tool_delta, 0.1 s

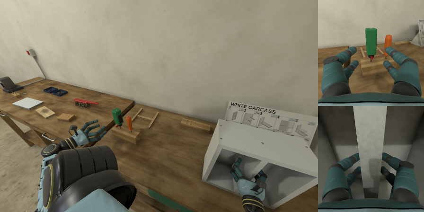R 381 518 279, 38 0 92, 92 0 -38, 40, tips 18 -28 131, 19 28 131, -19 28 131, -19 -28 131. L -335 494 489, 63 3 78, 78 2 -63, 62, tips 19 39 131, 19 -39 131, -19 -39 131, -19 39 131. Base. Head 50 35. Camera 668, 0 58 82, 100 0 0

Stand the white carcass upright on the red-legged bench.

R500500500500500500491t500505500i500495500m500495500r500505500 L500500500500500500499t500501500i500500500m500500500r500501500 B500500500 E499500
